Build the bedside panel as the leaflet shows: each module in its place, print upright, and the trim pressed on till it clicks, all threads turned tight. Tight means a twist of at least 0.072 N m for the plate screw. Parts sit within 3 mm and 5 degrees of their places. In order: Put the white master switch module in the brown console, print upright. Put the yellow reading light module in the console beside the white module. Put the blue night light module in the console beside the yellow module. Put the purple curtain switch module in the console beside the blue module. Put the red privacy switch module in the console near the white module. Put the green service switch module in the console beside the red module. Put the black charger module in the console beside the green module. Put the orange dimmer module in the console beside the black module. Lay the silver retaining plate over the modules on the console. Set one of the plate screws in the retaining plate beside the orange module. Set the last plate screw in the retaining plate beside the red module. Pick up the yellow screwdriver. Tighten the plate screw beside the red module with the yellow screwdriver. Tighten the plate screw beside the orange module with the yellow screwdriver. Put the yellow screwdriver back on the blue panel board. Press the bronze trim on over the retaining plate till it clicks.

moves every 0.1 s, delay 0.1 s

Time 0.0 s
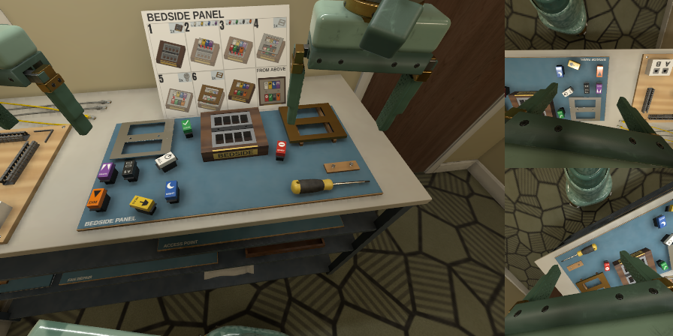C552 R527552307499600499401499511110e594500279 L423556312500600501401500512110e370513263 E506552

hold
B501497502
B505489506
R501500500 L501499500 B510478512
B515467517
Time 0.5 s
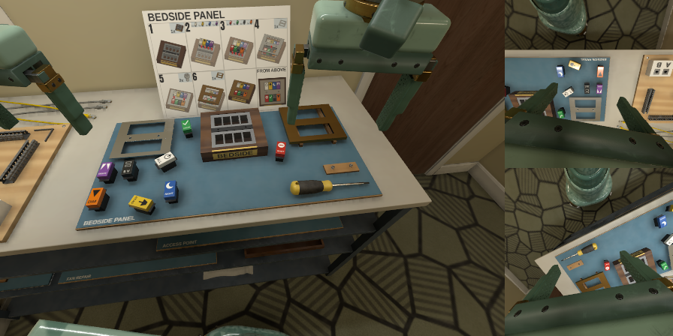C552 R527552307500600500401500511110e594500278 L423557312500600501401500512110e370513263 E506552

B519458522
B522452526
B524446529
B526443531
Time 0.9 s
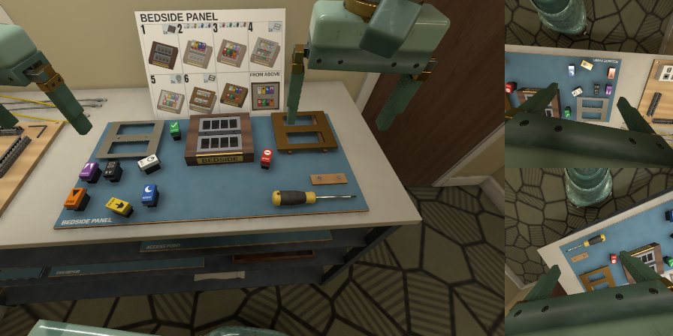C552 R527552307500600499401500511110e594500279 L423556312500600501401500512110e371513263 E506552

B527442531
B527443530
B525446529
B522452526
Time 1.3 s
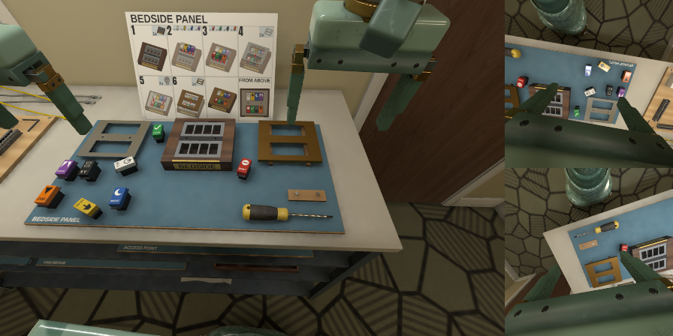C552 R527552307499600499401499511110e594500279 L423556312500600501401500512110e370513262 E506552

B518460522
B514469517
B509479511
B504489505
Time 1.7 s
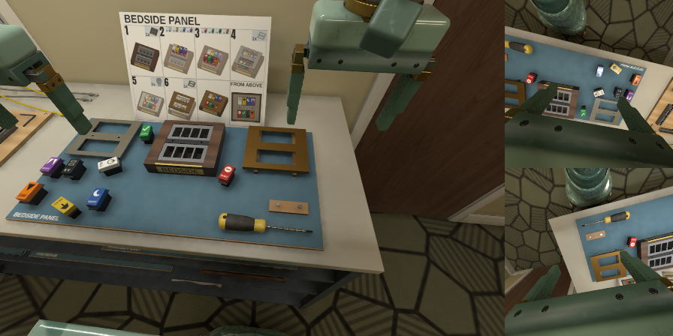C552 R527552307499600499401499511110e593500278 L423556312500600501401500512110e369512263 E506552

hold
L498500498
hold
hold
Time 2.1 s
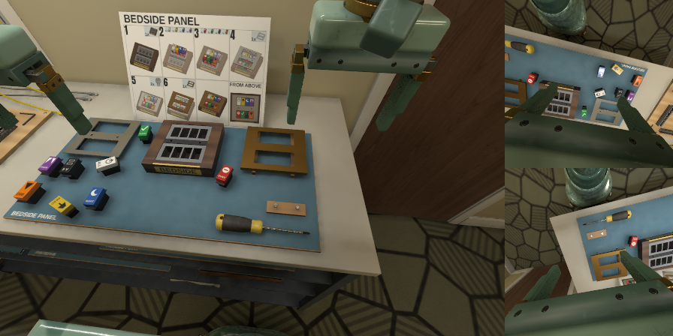C552 R527552307499600499401500511110e594500279 L423556312500600501401500512110e370513263 E506552

hold
hold
hold
E503500
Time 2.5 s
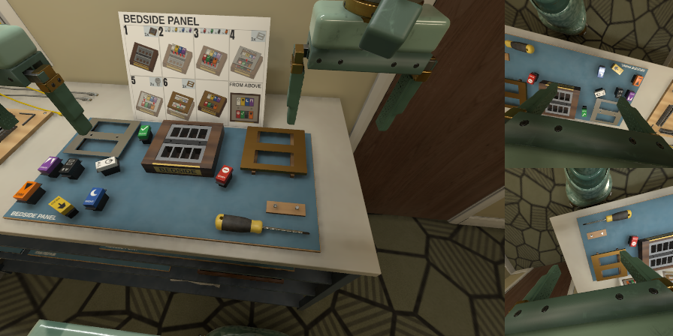C552 R527552307499600499401499511110e594500279 L423556312500600501401500512110e370513263 E506552

E513501
E524501
E525501
hold
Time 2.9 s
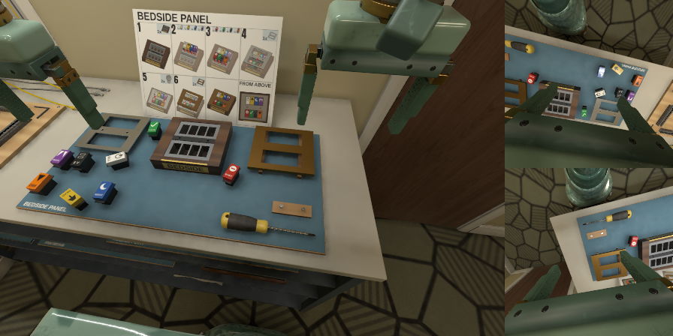C552 R532552305499600499401499517110e597500273 L428556316500600501402500517110e372513270 E509552

hold
hold
hold
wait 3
R511505496500502500500 L497509506500496500494
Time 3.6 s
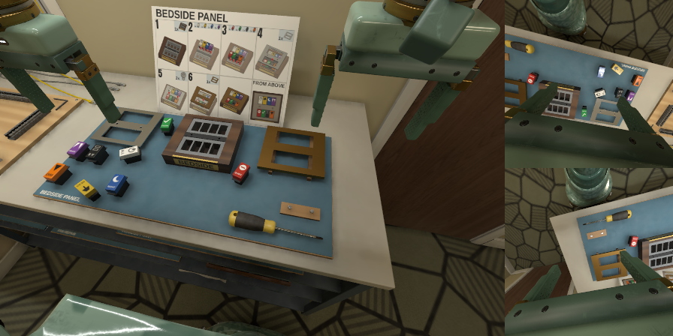C552 R535552304499600499402499521110e599500269 L431556319500600501402500522110e374513276 E512552

R523511492500504500500 L493519514500491500482e498515507
R534517489500507500500 L490528522500487500500e498521510
R541521486500509500500 L487535527500484500487e499521510
R545523485500509500500 L485538529500482500500e501514509
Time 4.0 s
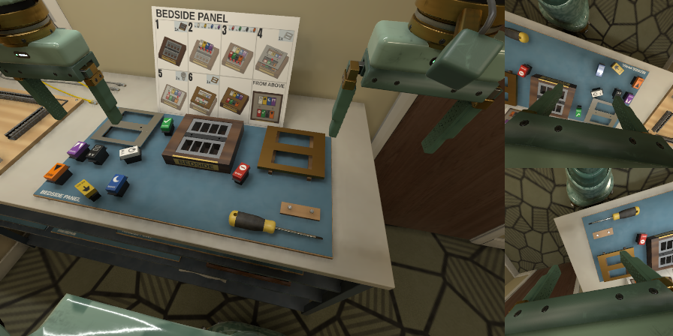C552 R546558300499600500404499529110e611506261 L428566326500600500400500507080e374520279 E512552

R546522484500509500500 L485539529500482501488e503513511
R546522484500509500500 L485539530501482501500
R547524484499509500500 L485541529501482500494
R547524485499509500500 L487542525501485500500
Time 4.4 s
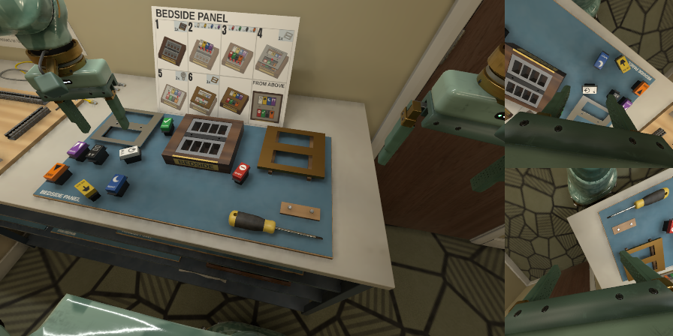C552 R563566295499600500408499540110e622512250 L423581338500600499401500483067e375524283 E512552

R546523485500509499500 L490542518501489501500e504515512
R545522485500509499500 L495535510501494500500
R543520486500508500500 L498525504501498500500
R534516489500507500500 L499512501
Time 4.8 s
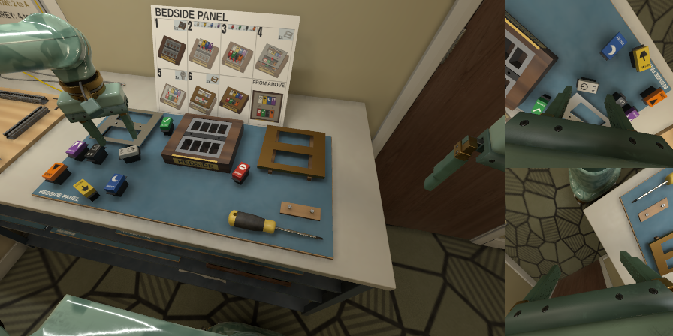C552 R586577287498600500416499554110e633525228 L419599346500600499406500466061e378529288 E512552

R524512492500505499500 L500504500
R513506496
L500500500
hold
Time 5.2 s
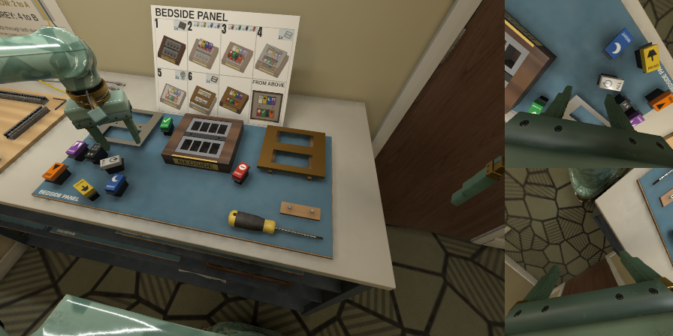C552 R595582284499600500419499559110e634528222 L418601346500600500406500466061e378530288 E512552

hold
hold
L495499494500499500500
L490500488500498500500
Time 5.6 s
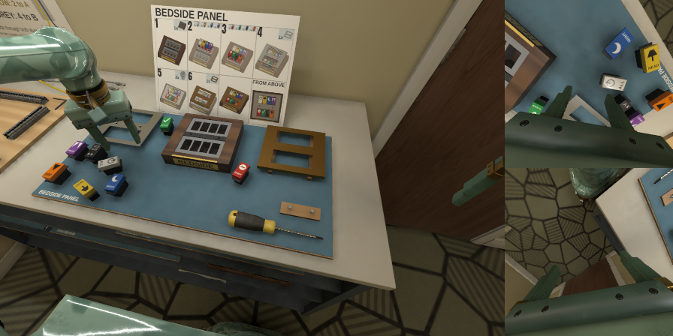C552 R595582284499600500419499559110e634528223 L418601345500600500406500466061e377530287 E512552

L485500483500498500500
L483500481500498500500
L485500484
L490500488500499500500
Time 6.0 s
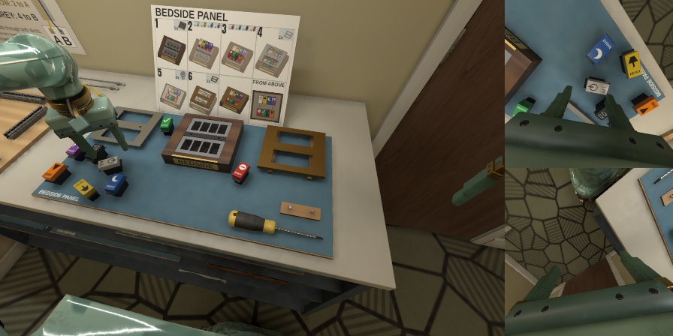C552 R595581284499600500419499559110e634528223 L411601339500600500407500463061e371533279 E512552

L495499493
L498499497
hold
hold
L500508500500499500500
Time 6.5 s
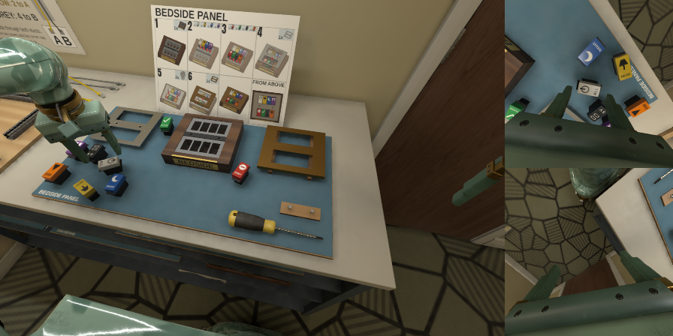C552 R595581284499600500419499559110e634528223 L410601337500600500407500463061e370534277 E512552

L499516501
L499518500
L499515500
L500509499500500500500
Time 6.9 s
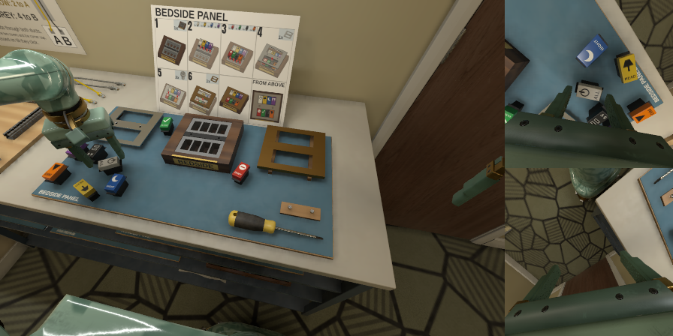C552 R595581284499600500419499559110e634528223 L409607337500600500408500462061e371535278 E512552

L500503499500500500478
hold
hold
L500499500500500500491
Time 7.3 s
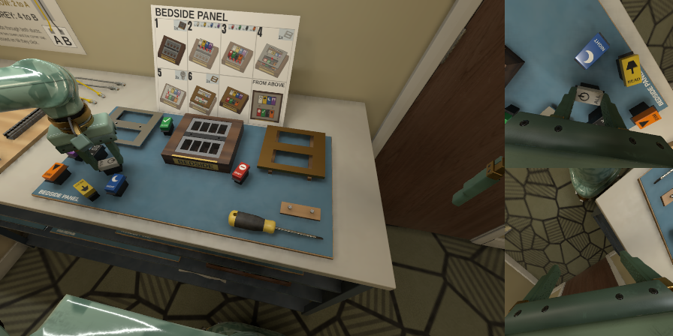C552 R595581284499600500419499559110e634528223 L409609337500600500408500462044e371535278 E512552

L500497500
L500488500
L501478500
L504468502500498500500
